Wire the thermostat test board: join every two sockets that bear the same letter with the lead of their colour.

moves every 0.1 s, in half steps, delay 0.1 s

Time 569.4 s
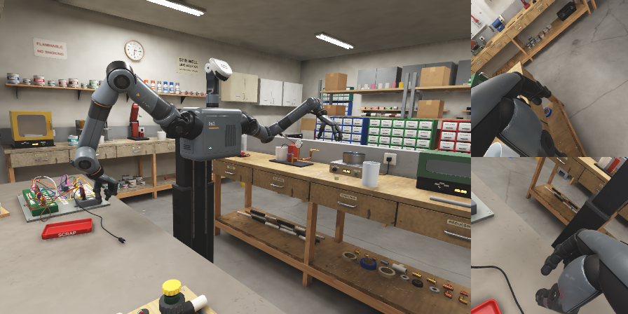C510 R362601529490599502554504584009t517528623i525565625m506544575r487541567e396474500 L636539642500600501431499573096t517513622i529394623m506393625r482393621e549539680

R575518402475512454500
R573518404474514450500
R568520411476518446500
R560520417476520442500
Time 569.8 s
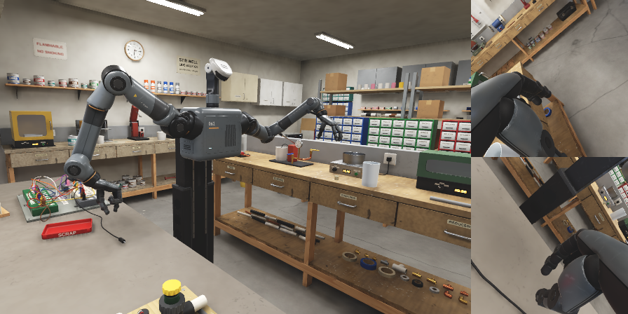C510 R379604508523596484564497577009t517528623i525565625m506544575r487541567e390478501 L636539642500600501431499573096t517513622i529394623m506393625r482393621e549539680

R553526430476520444500
R542536443480518453500
R531544460486514467500
R517548481491508483500
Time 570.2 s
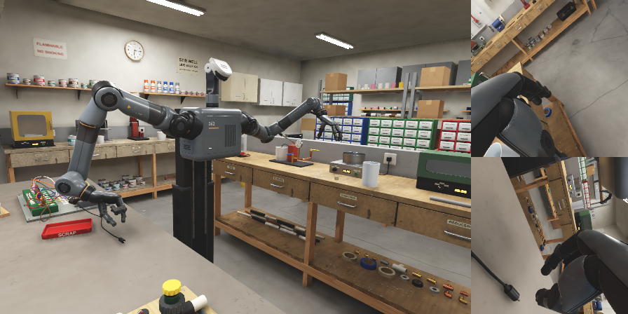C510 R391609492554577466570482569009t517528623i525565625m506544575r487541567e383493497 L636539642500600501431499573096t517513622i529394623m506393625r482393621e549539680

R506538496
R500520500
hold
hold
